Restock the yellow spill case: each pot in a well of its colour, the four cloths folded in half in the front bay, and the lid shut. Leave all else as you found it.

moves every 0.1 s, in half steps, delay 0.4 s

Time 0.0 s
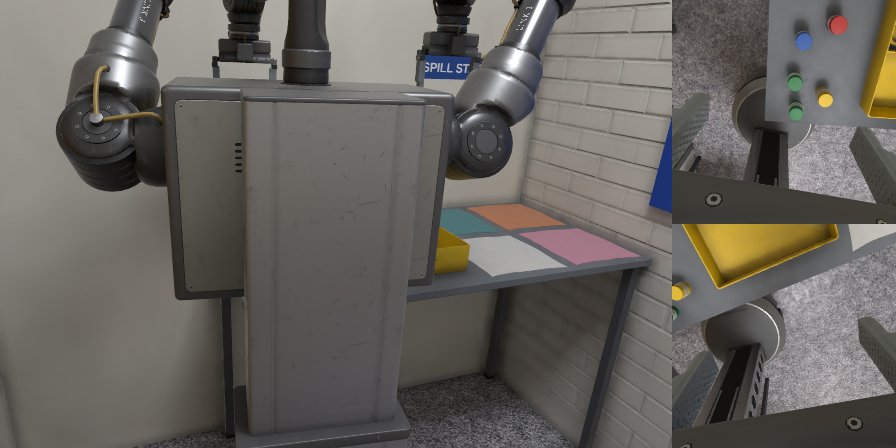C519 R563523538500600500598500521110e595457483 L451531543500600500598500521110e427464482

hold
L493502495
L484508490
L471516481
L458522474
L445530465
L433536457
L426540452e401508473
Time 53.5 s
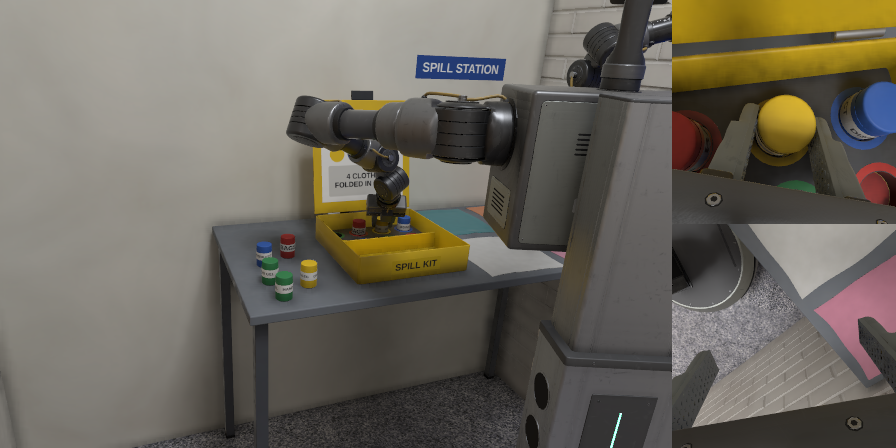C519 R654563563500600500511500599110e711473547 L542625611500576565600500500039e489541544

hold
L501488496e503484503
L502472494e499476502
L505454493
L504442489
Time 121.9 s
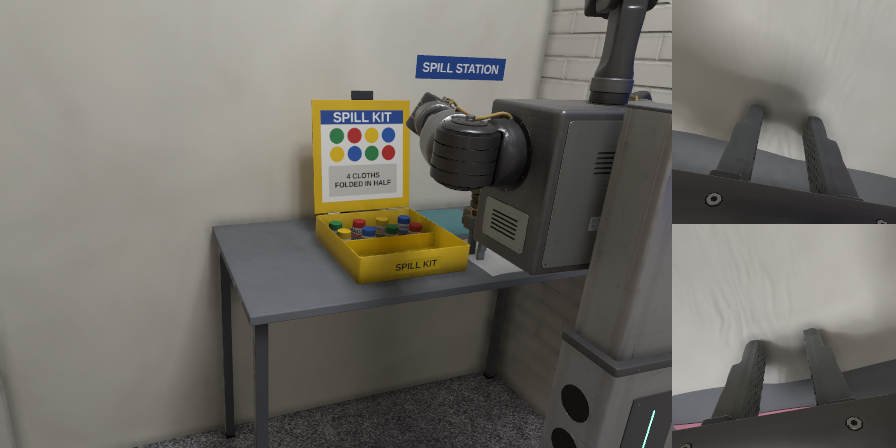C519 R652635595500600500465500594031e702533590 L607635579500600500535500406030e561537552

R500502500500500500497
L497504501500500500497
R502502501500500500497
L498504499500500500497
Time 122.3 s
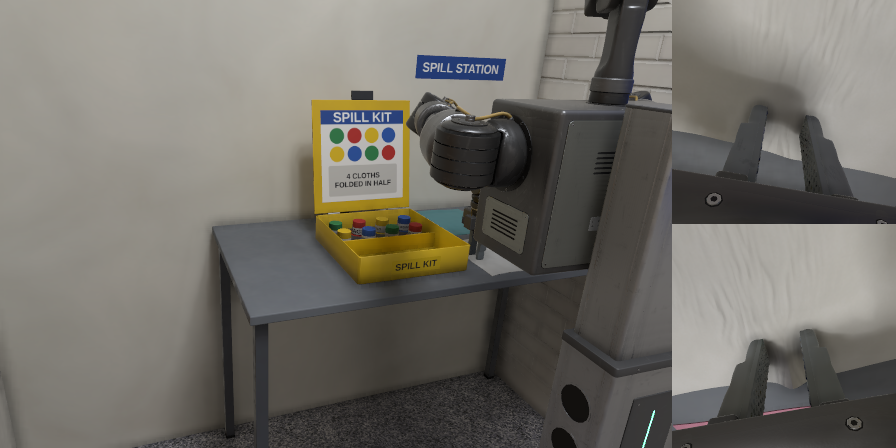C519 R651635595500600500465500594026e702533590 L607635579500600500535500406025e561537552

R499502502500500500497
L500504500500500500497
R500502500500500500497
L498504499500500500497
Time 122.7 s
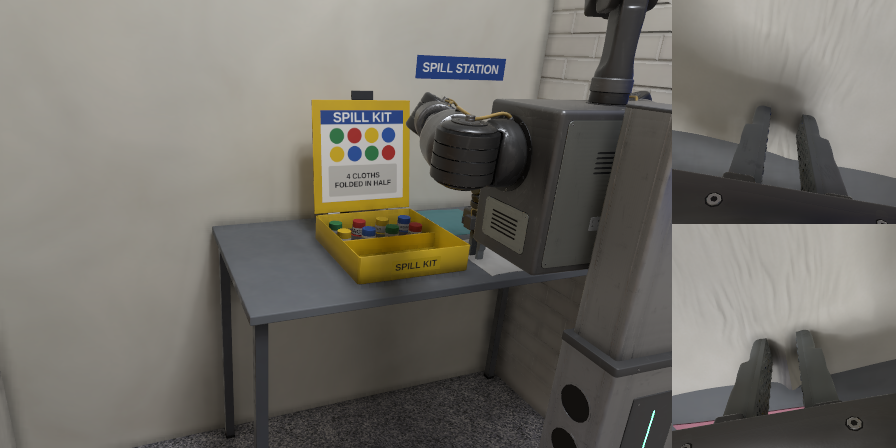C519 R652635595500600500465500594020e702533590 L607635579500600500535500406020e561537552

R500502500500500500497
L499504502500500500497
R501502503500500500497
L497504501500500500497
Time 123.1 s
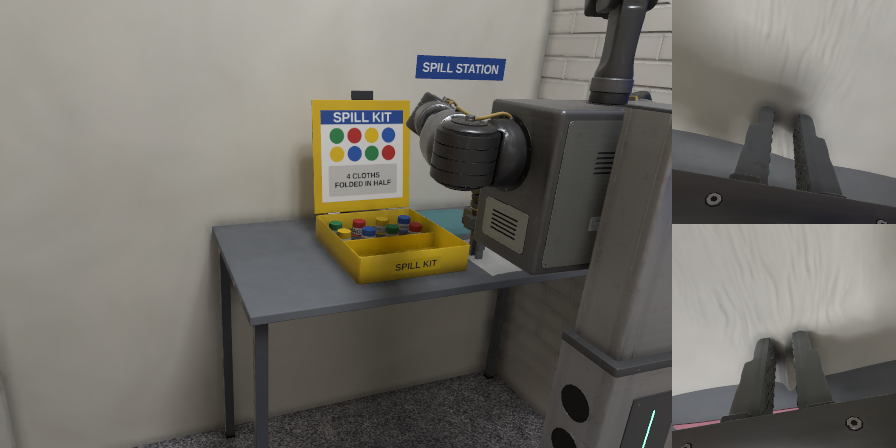C519 R652635595500600500465500594015e702533590 L607635579500600500535500406015e561537552

R501502503500502500497
L498504499500500500497
hold
hold
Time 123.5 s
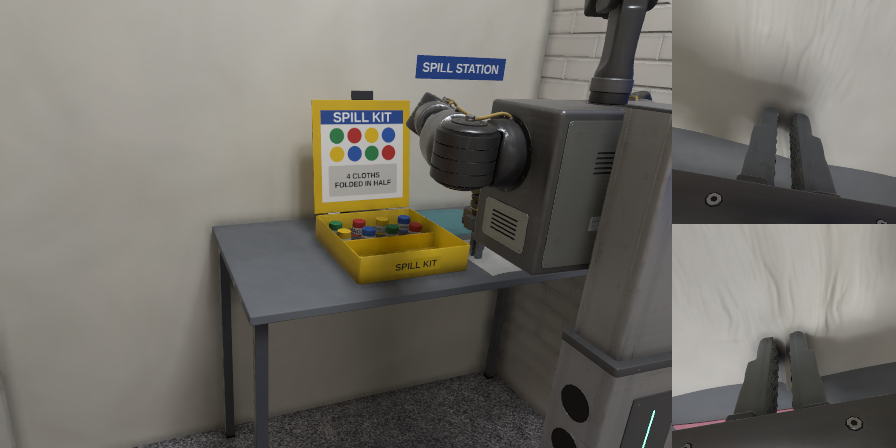C519 R651635595500600500465500594011e702533590 L607635579500600500535500406008e561537552

hold
R502502501500500500496
R502502501500500500497
hold
hold
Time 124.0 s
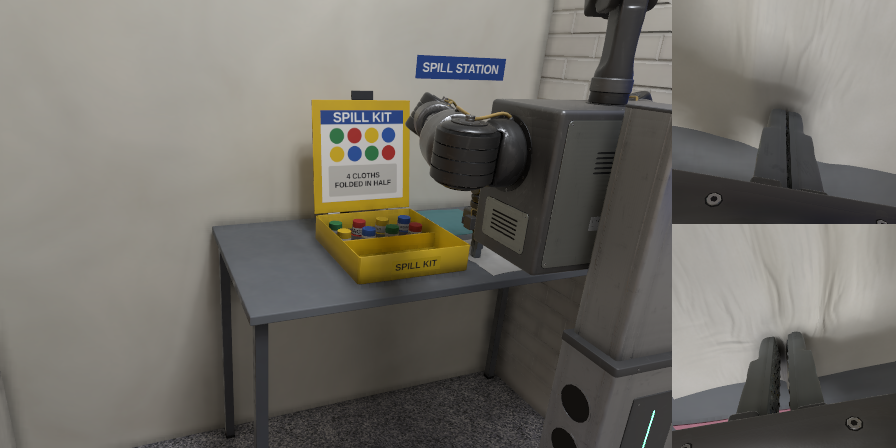C519 R651635595500600500465500594008e702533590 L607635579500600500535500406000e561537552

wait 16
L500496500
L500488500
L499482502
L497480501
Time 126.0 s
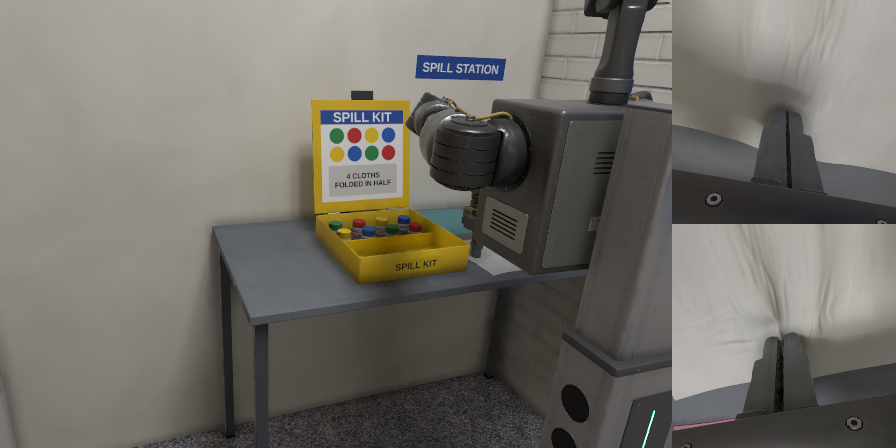C519 R651635595500600500465500594002e702533590 L607635579500600500535500406000e561537552

hold
hold
L503500499
hold
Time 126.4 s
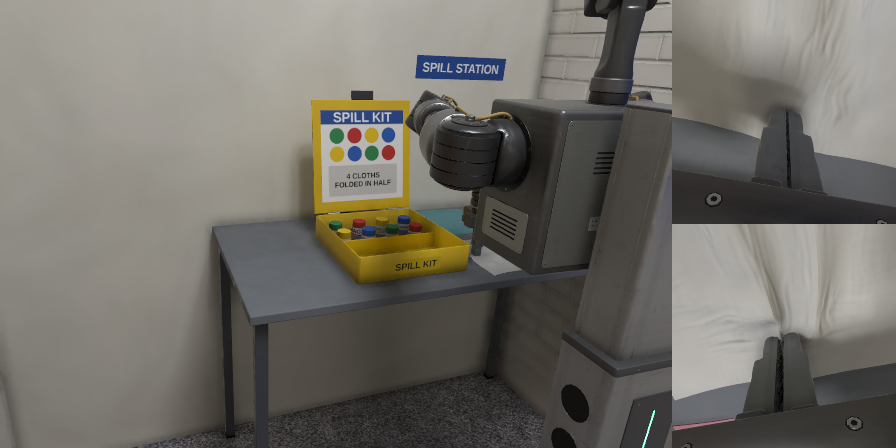C519 R651635595500600500465500594002e702533590 L607633579500600500535500406000e560536552

hold
hold
L499500502
hold
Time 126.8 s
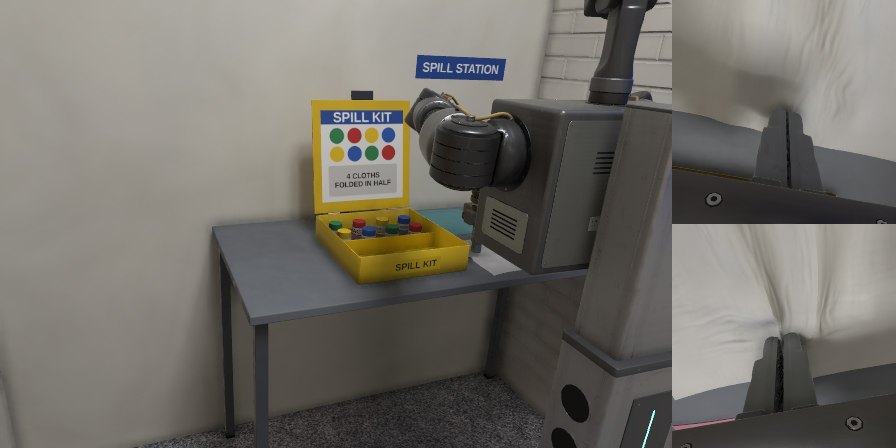C519 R651635595500600500465500594002e702533590 L607632579500600500535500406000e560534552

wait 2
L500500500500500500540
L500500500500500500540
L500500500500498500540
L500500500500498500533
L500502500500500500500
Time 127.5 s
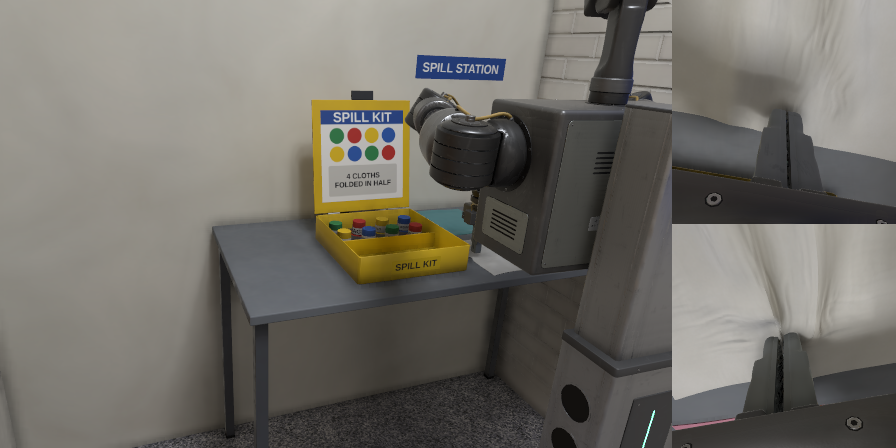C519 R651635595500600500465500594002e702533590 L607632580500600500535500406000e560534552

hold
hold
hold
L502504501500500500506
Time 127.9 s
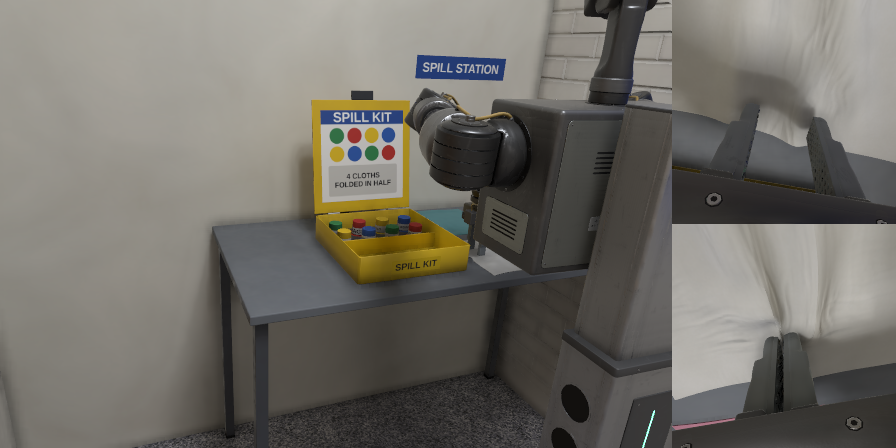C519 R651635595500600500465500594002e702533590 L607632580500600500535500406046e560535552

L502510501
L500512500
L500512500
L500512500
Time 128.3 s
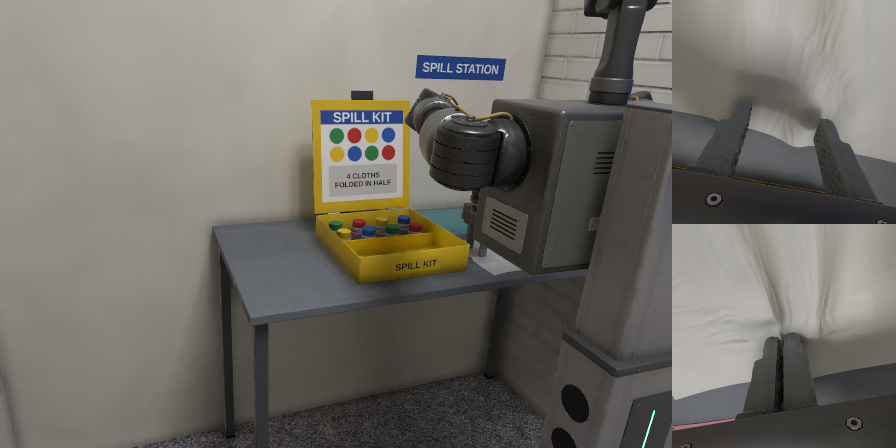C519 R651635595500600500465500594002e702533590 L607632580500600500535500406050e560535552

L501512498
hold
L500504500
L500504500
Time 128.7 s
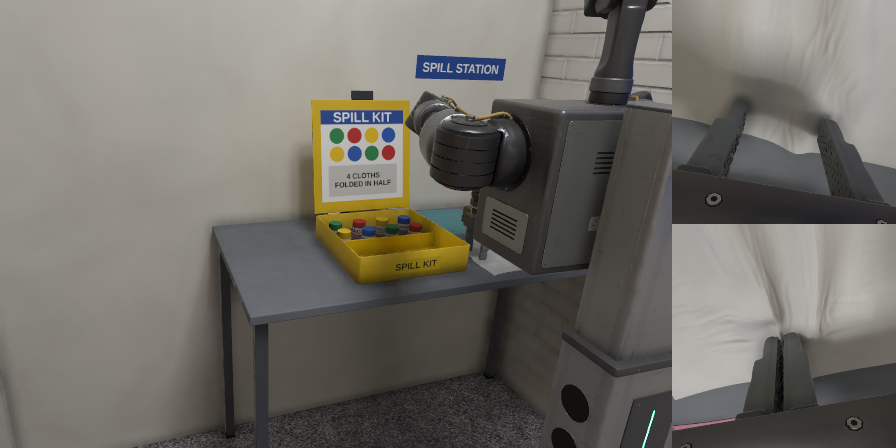C519 R651635595500600500465500594002e702533590 L607634580500600500535500406056e560536552

hold
L500504500500500500497
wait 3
L500504500500500500497
hold
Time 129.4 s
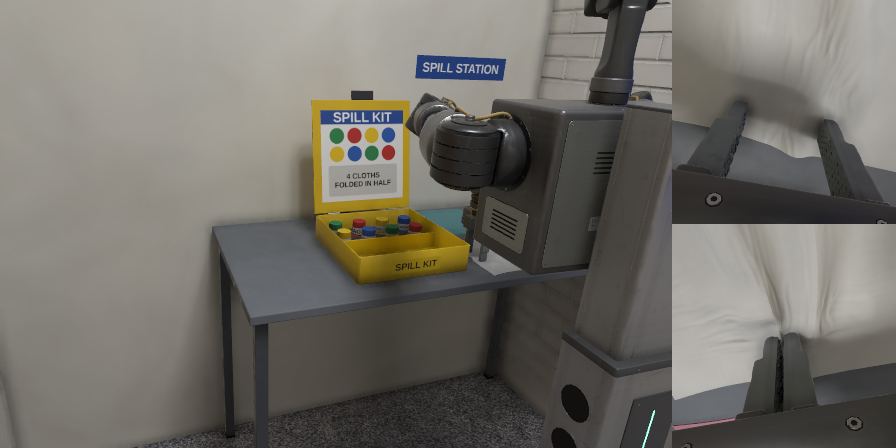C519 R651635595500600500465500594002e702533590 L607635580500600500535500406056e560537552

L500504500500500500497
hold
L500504500500500500497
hold
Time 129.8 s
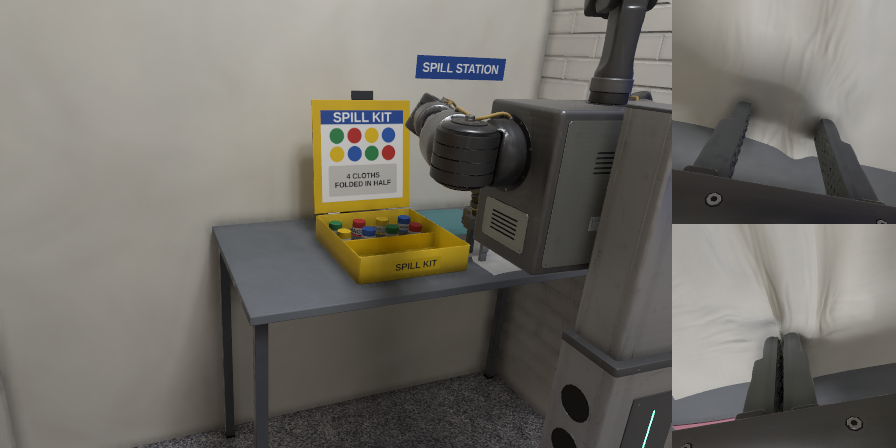C519 R651635595500600500465500594002e702533590 L607635579500600500535500406051e561537552

L500504500500500500497
hold
L500504500500500500497
hold
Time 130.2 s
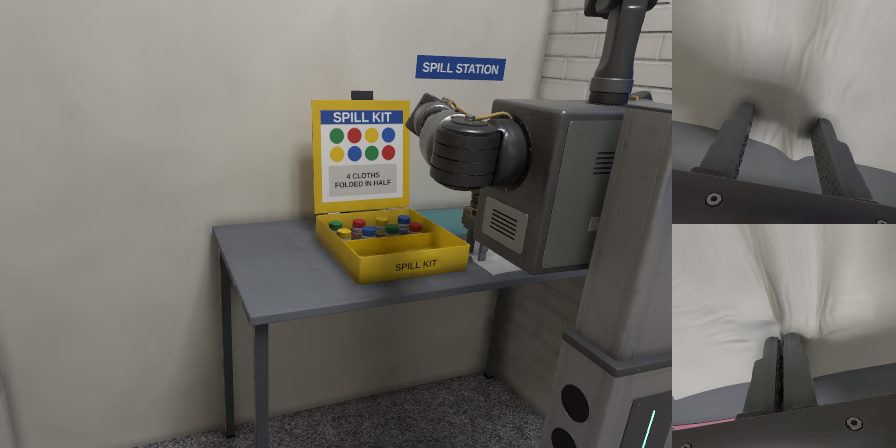C519 R651635595500600500465500594002e702533590 L607635579500600500535500406046e561537552

L500504500500500500497
hold
L499504502500500500497
hold
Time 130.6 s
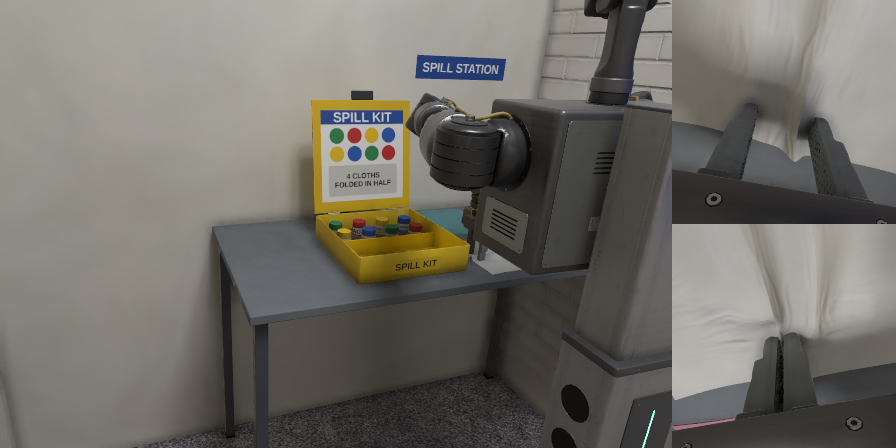C519 R651635595500600500465500594002e702533590 L607635579500600500535500406041e561537552

L500504500500500500497
hold
L498504499500500500497
hold
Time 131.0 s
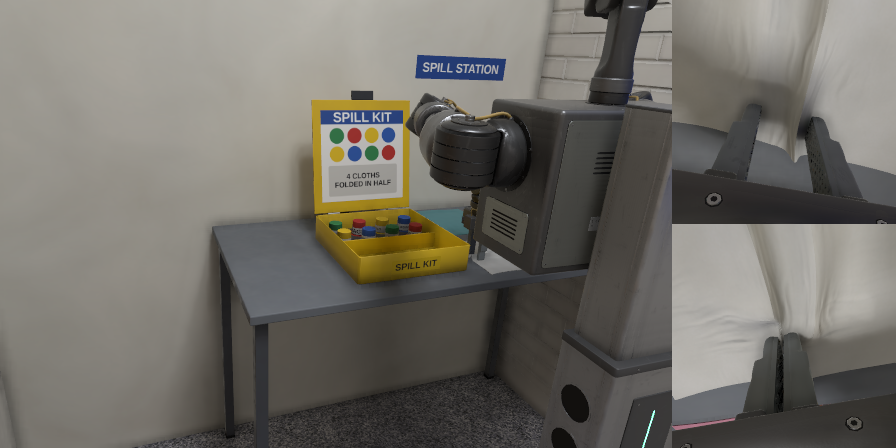C519 R651635595500600500465500594002e702533590 L607635579500600500535500406036e561537552

L500504500500500500497
hold
L500504500500500500497
hold
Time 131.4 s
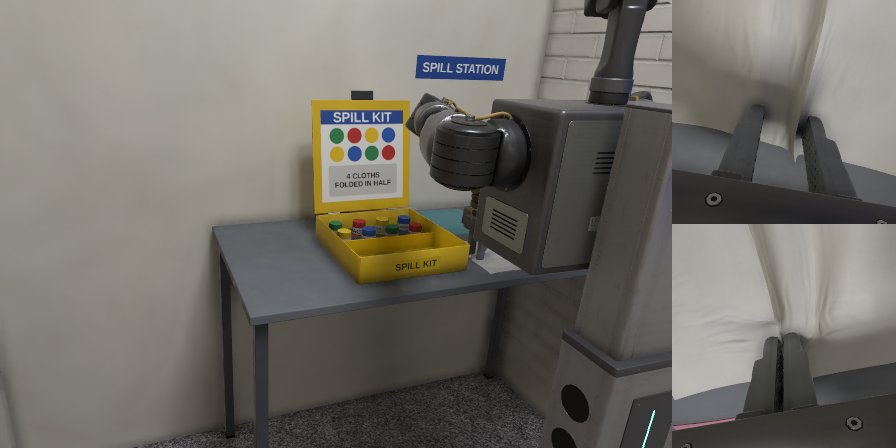C519 R652635595500600500465500594002e702533590 L607635579500600500535500406031e561537552

L500504500500500500497
hold
L497504501500500500497
hold
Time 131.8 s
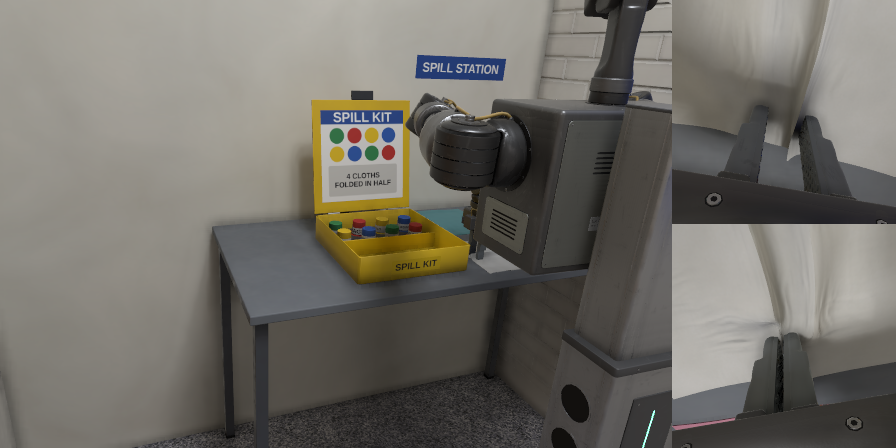C519 R652635595500600500465500594002e702533590 L607635579500600500535500406026e561537552

L497504501500500500497
hold
L500504500500500500497
hold
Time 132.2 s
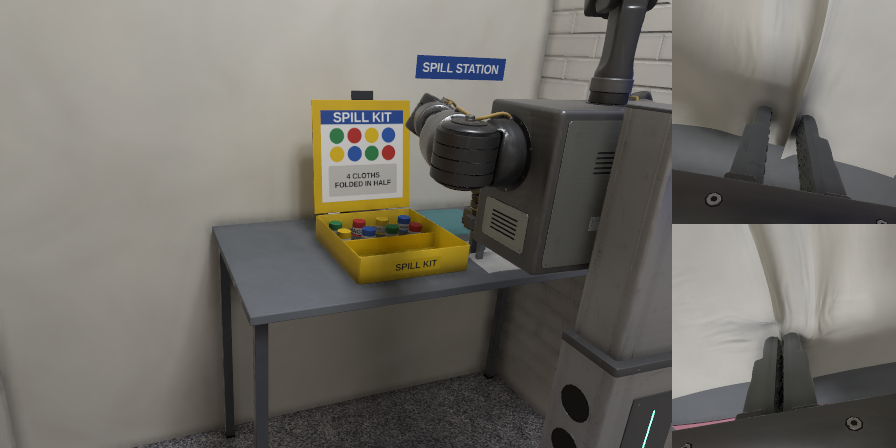C519 R652635595500600500465500594002e702533590 L607635579500600500535500406021e561537552

L499504502500500500497
hold
L497504501500500500497
hold
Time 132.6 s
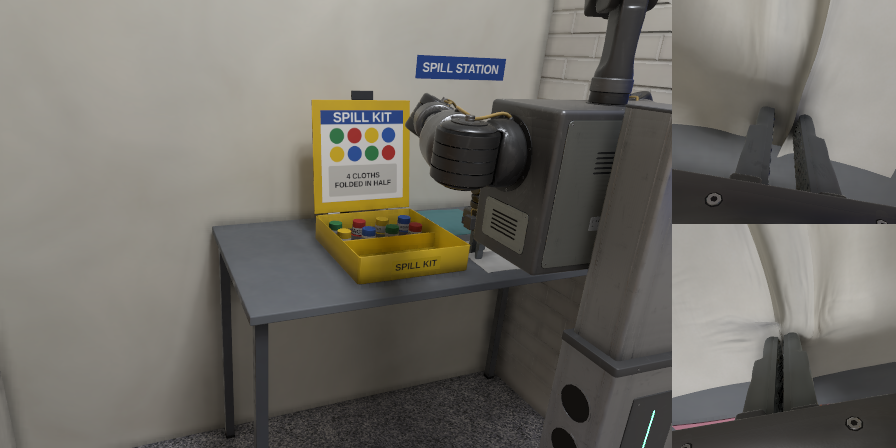C519 R652635595500600500465500594002e702533590 L607635579500600500535500406017e560537552

L497504503500500500497
hold
hold
R500502500500500500497 L497504503500500500497
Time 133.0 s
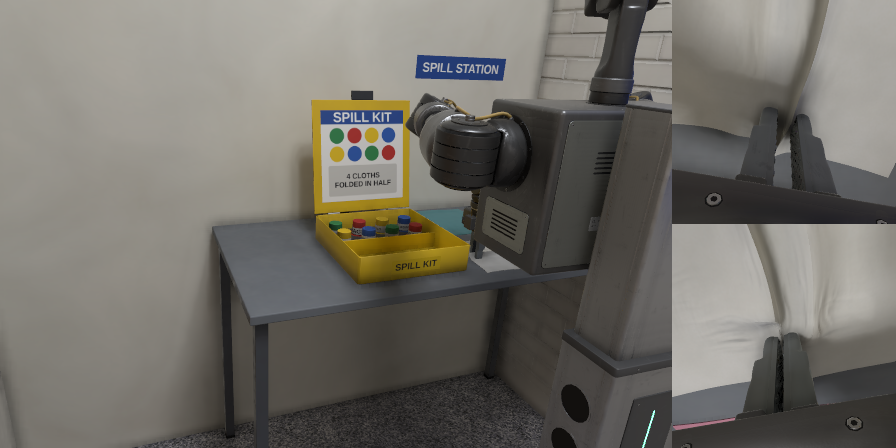C519 R652635595500600500465500594002e702533590 L607635579500600500535500406012e560537552

hold
L497504503502500501497
R500502500500500500504
hold
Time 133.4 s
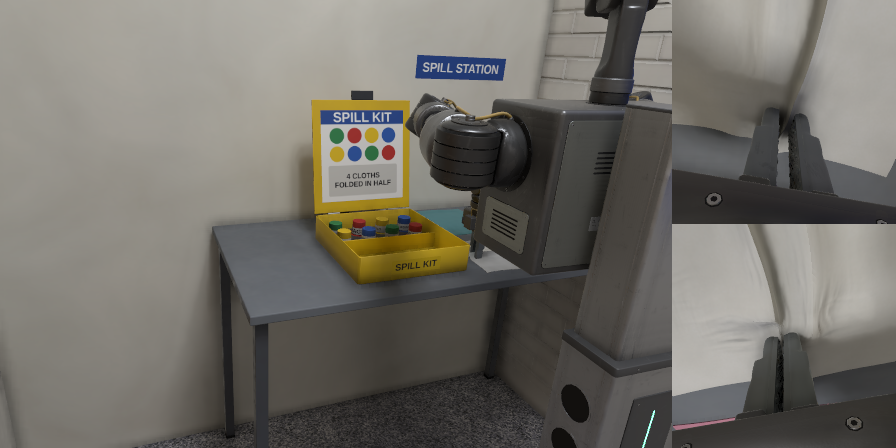C519 R652635595500600500465500594002e702533590 L607635579500600500535500406010e560538552

hold
hold
L497504503500500500504
hold
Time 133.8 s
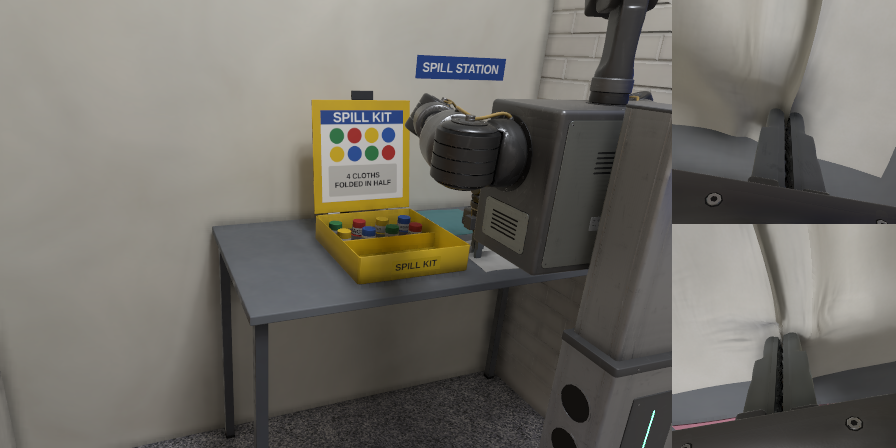C519 R652635595499600501465499594002e703533590 L607635579500600500535500406003e560537552

hold
R500490500 L497492503
R500478500 L497478503
R499462502 L497460501
R499450502 L501450498e499458497
R500444500 L499444497
R498444499 L500444500
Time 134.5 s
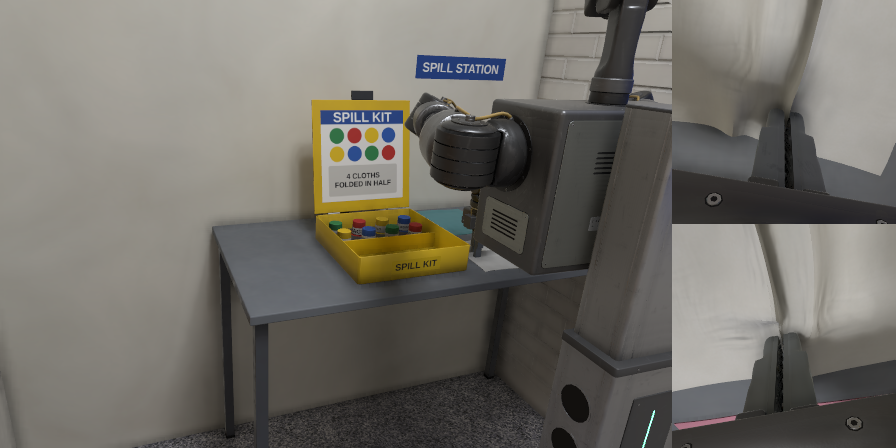C519 R652634595500600500465500594002e703532590 L607634580500600500535500406003e560537552

R500444500 L499444502
R500446500 L497446501
R500446500e502458490 L498446499
R500444500 L499446497
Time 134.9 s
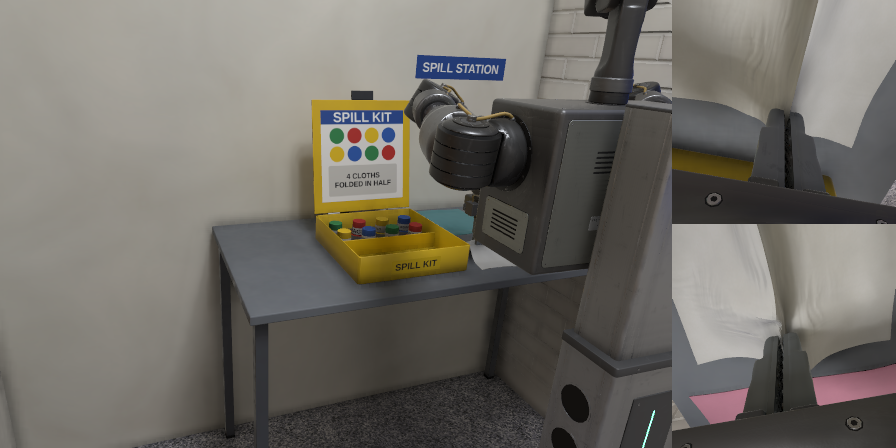C519 R652624595499600501465499594002e705526589 L607624579500600500535500406003e559529552

R500444500 L501444498
R500446500 L500446500
R500446500 L499446502
R500444500 L497446501
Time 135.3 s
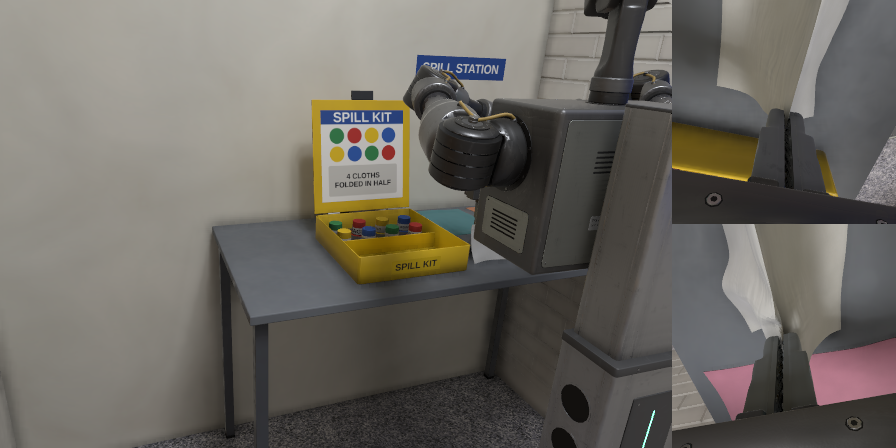C519 R652612596499600501465499594002e706518587 L607612580500600500535500406003e557522551

R498444499 L498444499e505450485
R498446499 L498446499e511442481
R500446500e496452482 L500444500e509448480
R500448500e496446477 L501448498e505462485
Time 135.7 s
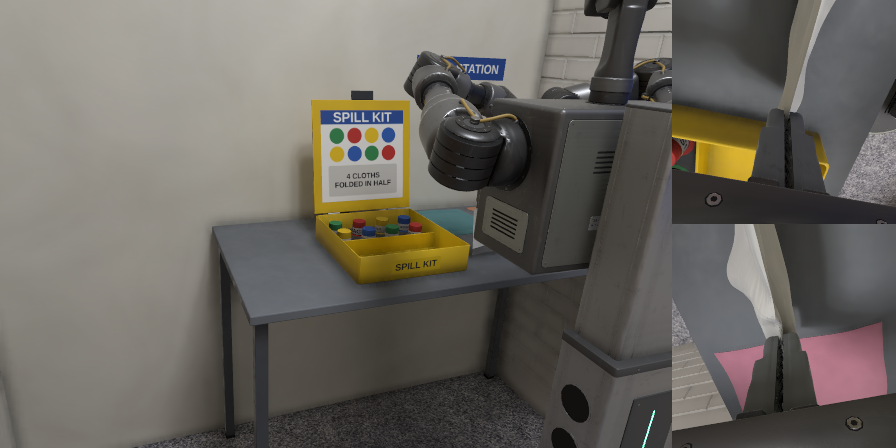C519 R652601596499600500465499594002e708511584 L607601580500600500535500406003e557514549

R500456500e496458482 L498458499
R500466500 L498468499
R500482500 L499482502
hold
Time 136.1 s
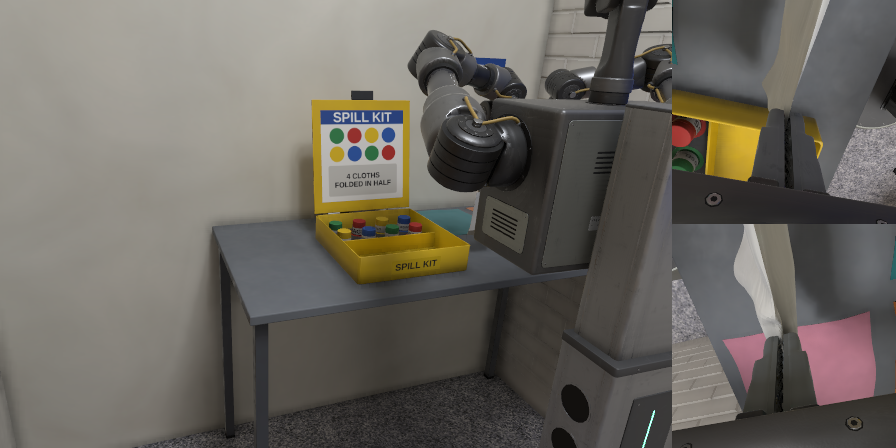C519 R652589596500600501465499594002e708503581 L607589580500600500535500406003e558504545

L500500500
hold
hold
hold
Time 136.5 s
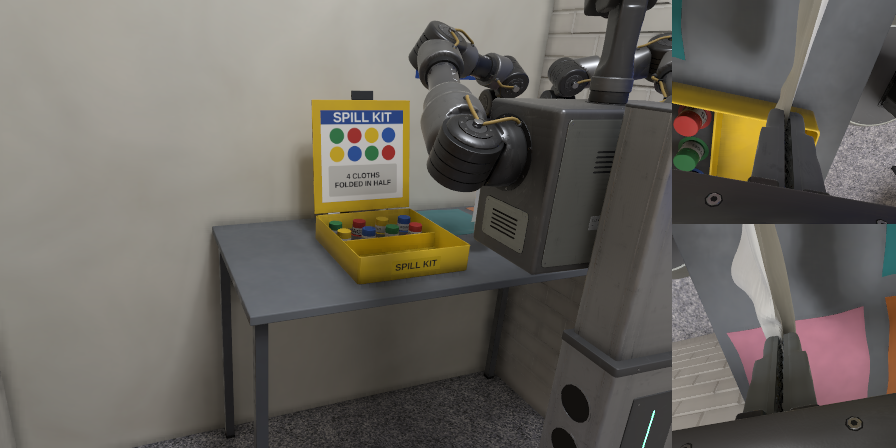C519 R652584595499600500465499594002e708497578 L606584580500600500535500406003e558499543

hold
hold
hold
L500500500
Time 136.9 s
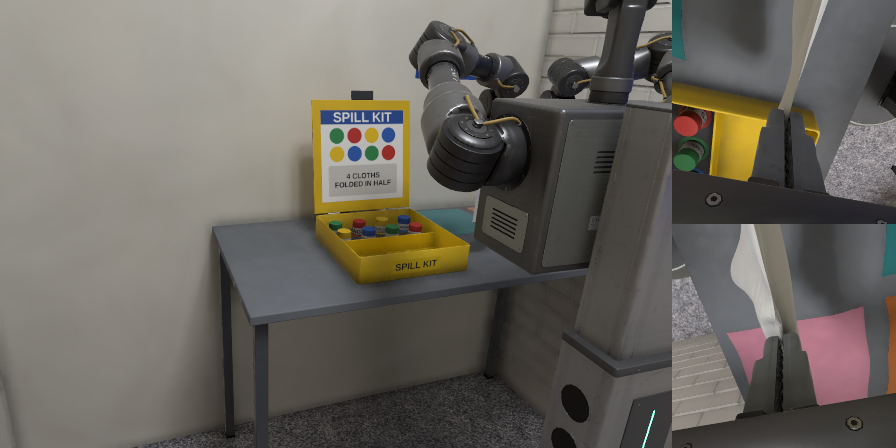C519 R651584596500600500465499594002e708497578 L606584580500600500535500406003e558499543

hold
hold
hold
hold
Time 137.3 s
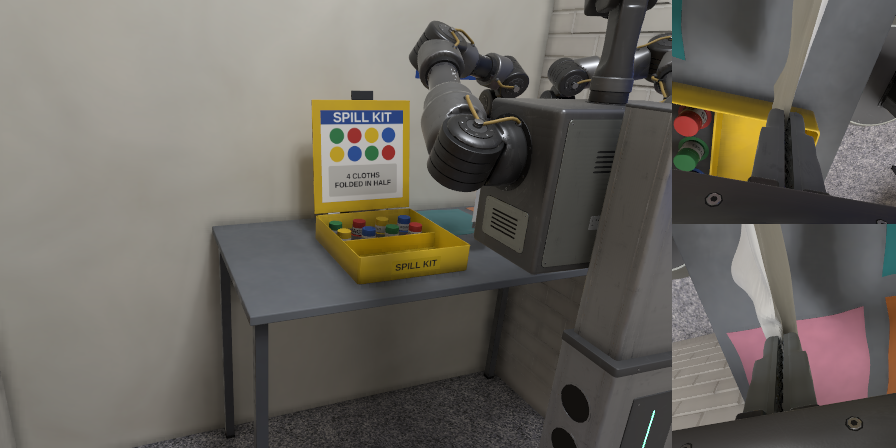C519 R652584596499600500465500594002e708497578 L606584580500600500535500406003e558499543

hold
hold
hold
hold
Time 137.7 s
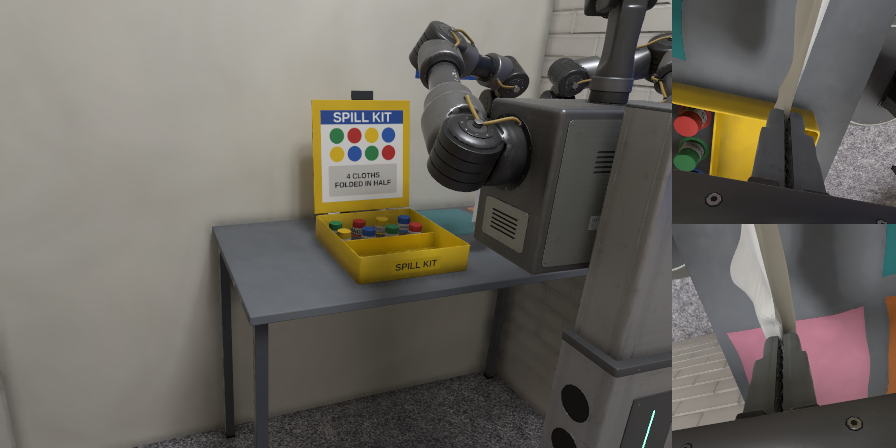C519 R652584596499600500465499594002e708497578 L606584580500600500535500406003e558499543

hold
hold
hold
hold
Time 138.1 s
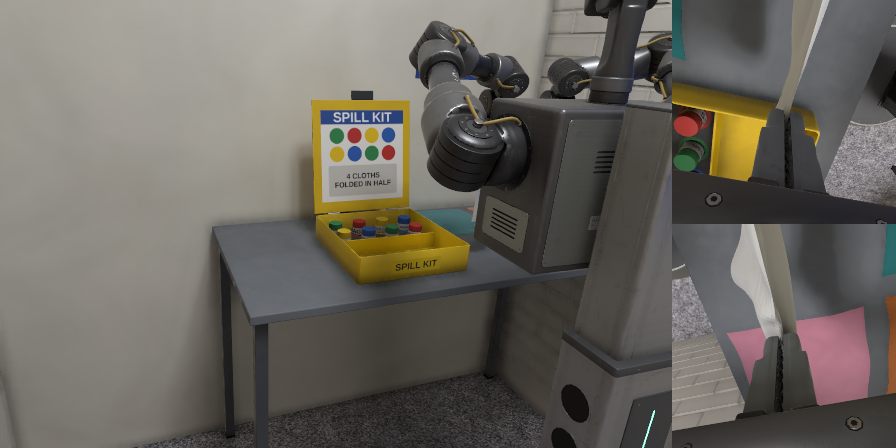C519 R652584596499600500465499594002e708497578 L606584580500600500535500406003e558499543

hold
hold
hold
hold
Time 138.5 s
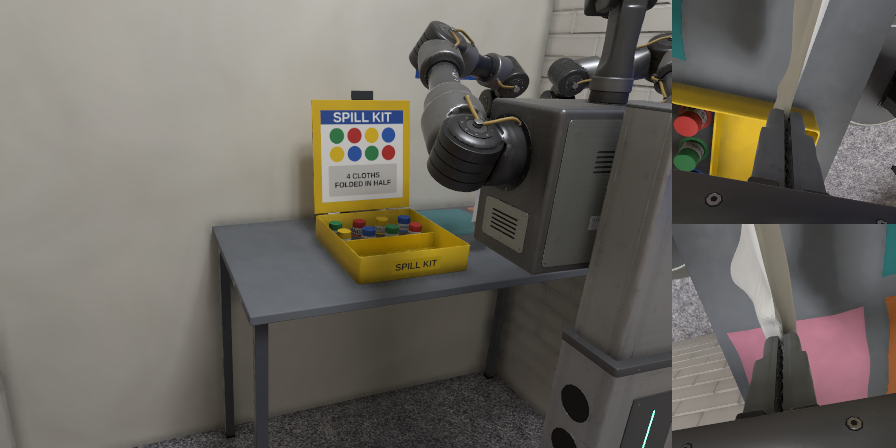C519 R652584596499600500465499594002e708497578 L606584580500600500535500406003e558499543

R489500496 L487500495
R474498489 L474498489
R456498482 L456498482
R442496477 L440498476
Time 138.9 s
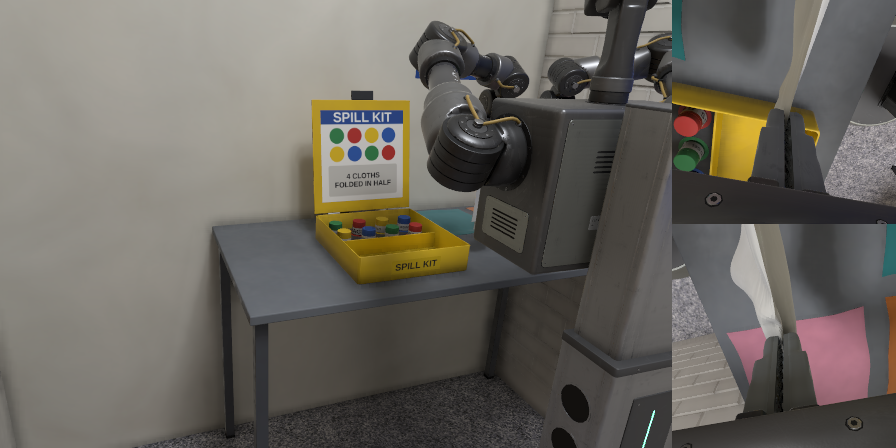C519 R652584596499600500465499594002e708497578 L606584580500600500535500406003e558499543

R433496474 L432496471
R427496472 L428496470e432478477
R426496469 L426496469e437468469
R426496469 L427496467e435474468
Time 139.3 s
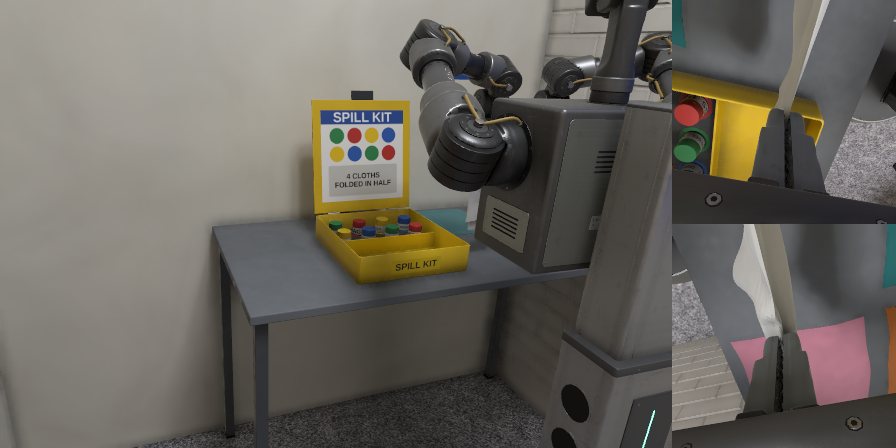C519 R647584594499600500465499594002e704496579 L602583578500600500535500406003e552498543

R426496469 L427494467
R424498470e425490496 L426496469
R425498471 L425496471
R425496471 L426496469
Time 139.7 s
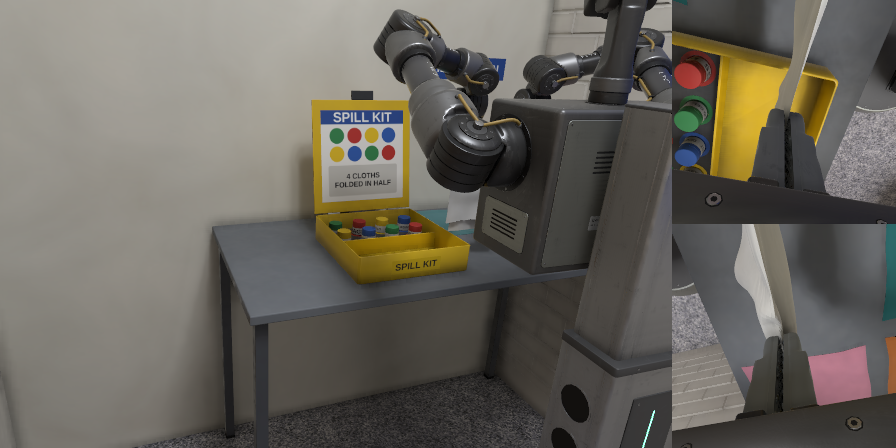C519 R632583588500600500465500594002e691495581 L587583572500600500535500406003e538494539

R426496469 L426496469
R428496470 L426496469
R428496470500500500500 L426496469
R425498471 L426496469e443494452
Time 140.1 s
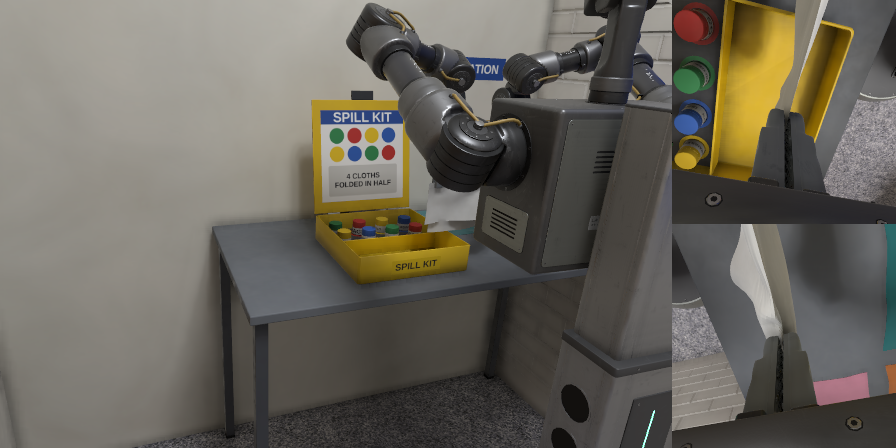C519 R614582582500600500465500594002e675493581 L569582565501600500535500406003e522492532

R425498471 L426496469
R425496471e430498470 L426496469
R428496470500500500500e431498469 L428496470499500502500
R430498470e433502467 L429500468
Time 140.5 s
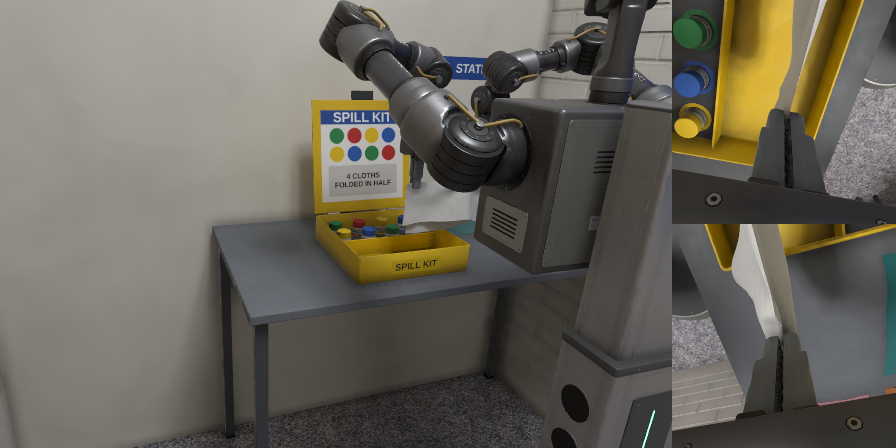C519 R599581575500600500465500594002e660493579 L554581559500600500535500406003e508492524

R437510473e439512474 L436510471
R449524477e449520482 L449522475
R470538483e464526493 L470538483
R488550487 L488550487
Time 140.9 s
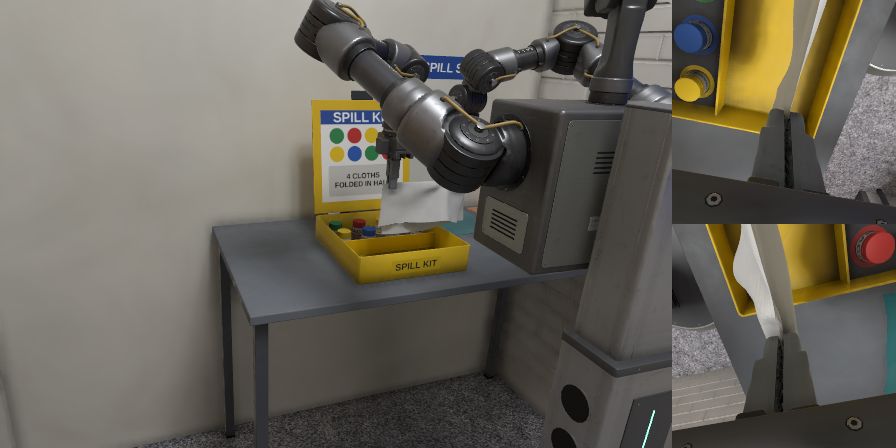C519 R583581569500600500465500594002e644493573 L538581553500600500535500406003e496492514

R502552488 L500552487
R508550484 L507548486
R511540476 L510540478
R512532472 L511532470
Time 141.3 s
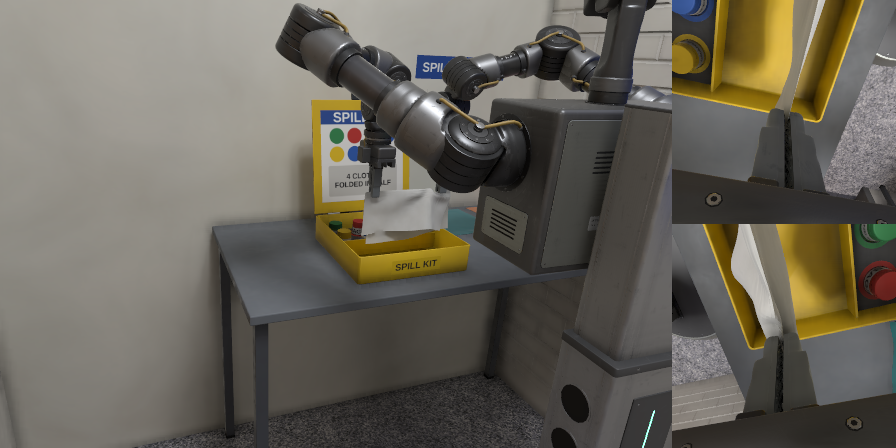C519 R574587565501600500465500594002e633497569 L529587548500600500535500406003e488496507

R512524472 L511524470
R511518474 L511518474
R507510486 L507510486
hold
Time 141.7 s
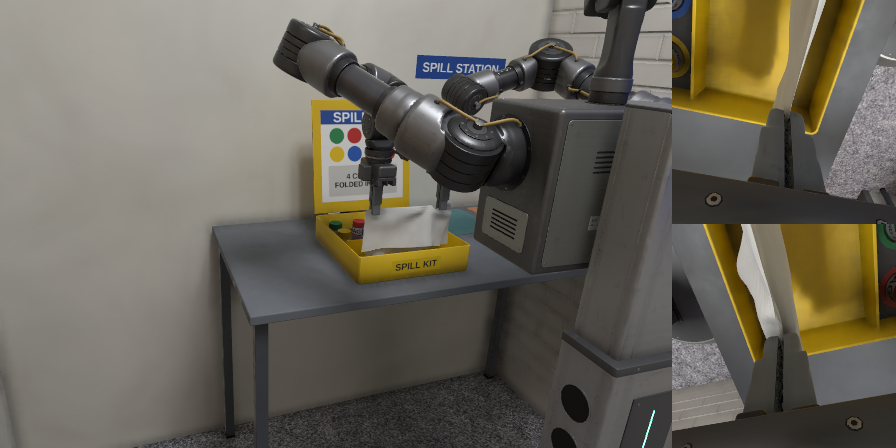C519 R575596562500600500465500594002e632504571 L530595545500600500535500406003e486502509

R500500500 L500500500
hold
hold
hold
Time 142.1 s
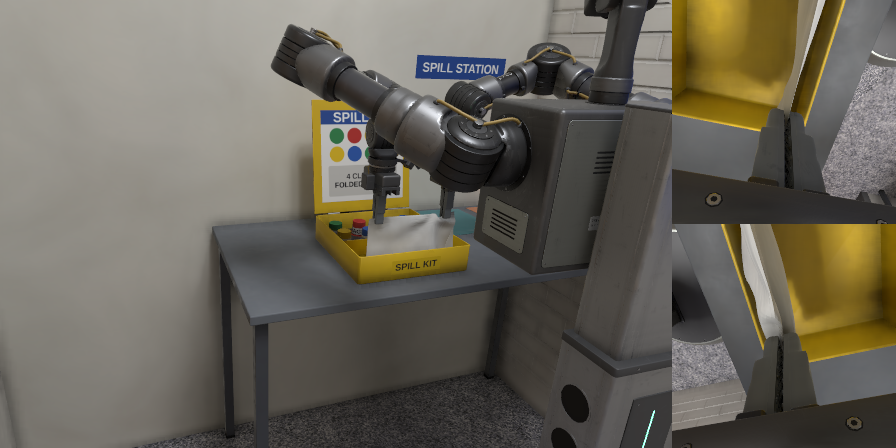C519 R576600557500600500465500594002e631506572 L532599540500600500535500406003e485505510

hold
hold
hold
hold
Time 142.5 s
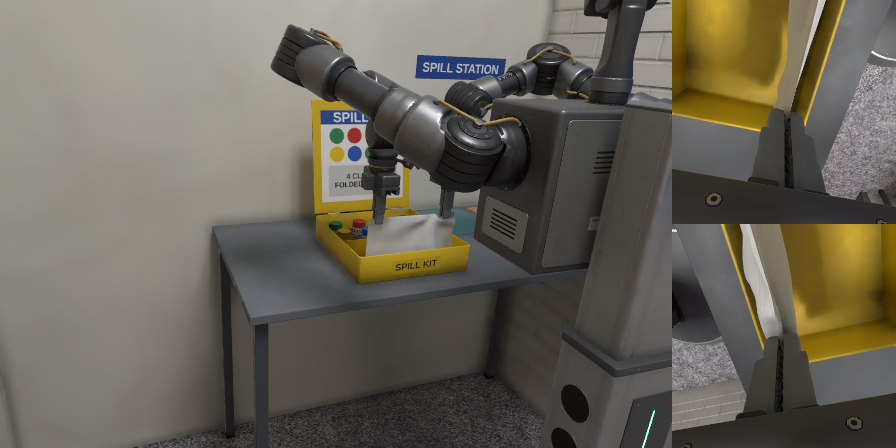C519 R576600557500600500465500594002e631506572 L531600540500600500535500406003e485505510

hold
hold
hold
hold
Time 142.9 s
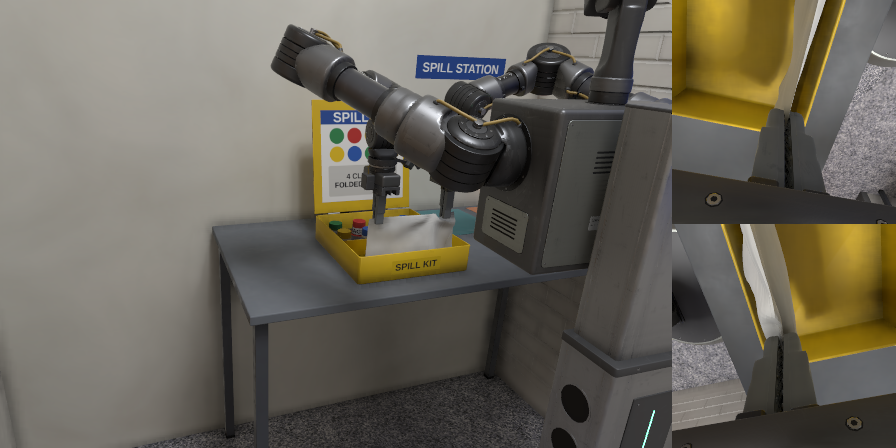C519 R576600557500600500465500594002e631506572 L531600540500600500535500406003e485505510

hold
hold
hold
hold
